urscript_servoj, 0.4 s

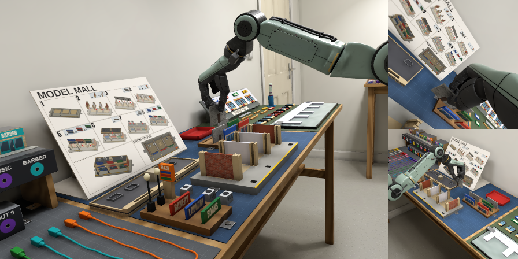R joints 16 19 98 -15 -76 -3, 669 -218 154, -2 -27 -96, 94 -33 7, 0, tips 20 47 149, 31 66 150, 9 66 150, -13 52 67. Torso joints 756. Base. Camera 523 670 281, 24 -95 -21, -97 -23 -10
servoj([0.2749, 0.3349, 1.7160, -0.2627, -1.3336, -0.0466])
rq_move(255)
set_thumb([0.020, 0.047, 0.149])
set_index([0.031, 0.066, 0.150])
set_middle([0.009, 0.066, 0.150])
set_ring([-0.013, 0.052, 0.067])
set_torso([0.756])
set_base([0.000, 0.000, 0.0000])

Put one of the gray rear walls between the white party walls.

servoj([0.1336, 0.2143, 1.8796, -0.3462, -1.4100, 0.0534])
set_thumb([0.021, 0.062, 0.144])
set_index([0.030, 0.060, 0.148])
set_middle([0.008, 0.058, 0.146])
set_ring([-0.013, 0.052, 0.068])
set_base([0.000, 0.000, -0.0004])
